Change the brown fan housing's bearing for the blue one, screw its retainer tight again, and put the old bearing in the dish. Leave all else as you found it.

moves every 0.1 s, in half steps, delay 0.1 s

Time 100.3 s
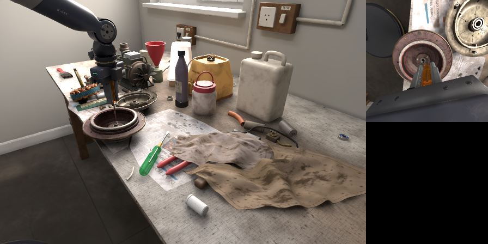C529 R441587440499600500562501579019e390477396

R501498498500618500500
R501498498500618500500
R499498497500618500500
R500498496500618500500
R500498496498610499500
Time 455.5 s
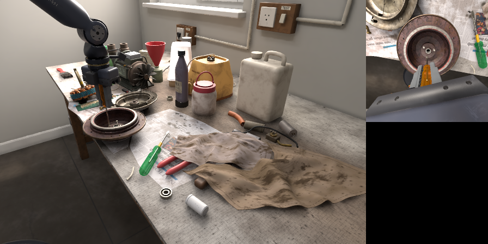C529 R437586431500600500582500443019e394463396

hold
hold
R498498499
R498494499500494500500
R498492499501454498500
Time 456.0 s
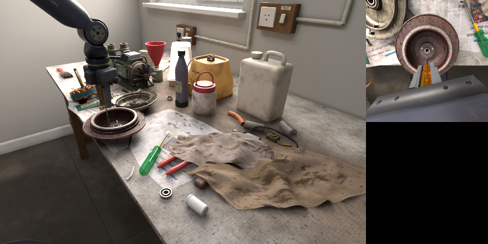C529 R437586431500600500579500439019e394463396

R498494499501412498500
R498494499500394500500
R500492500500392500500
R500492500500392500500
R499492497500390500500
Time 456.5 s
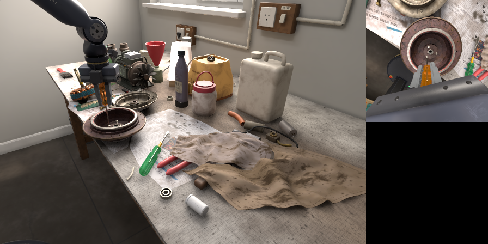C529 R437585432500600500598500520019e393462396

R499492497500390500500
R501492498500392500500
R505494498500392500500
R508496497500392500500
R508498497500392500500
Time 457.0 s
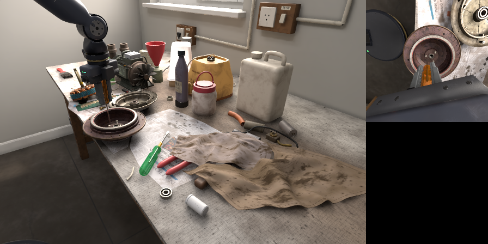C529 R438583432500600500533500594019e394462395

R510498498500392500500
R512498499500392500500
R514498498500392500500
R512498497500392500500
R512498497501392498500
